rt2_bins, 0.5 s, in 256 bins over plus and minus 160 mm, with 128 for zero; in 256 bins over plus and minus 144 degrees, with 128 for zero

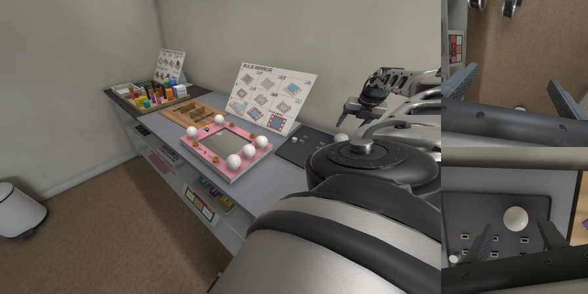R 58 -833 103, 6 -24 -97, -97 -23 0, 66. L 293 199 396, 0 0 -100, 0 100 0, 110. Base. Head -48 39. Camera 98 -63 432, 52 -57 -63, -74 -68 0

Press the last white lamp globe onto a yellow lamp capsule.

0 128 128 97 128 128 128 101 128 128 128 128 128 128 0 128 128 128 128 128
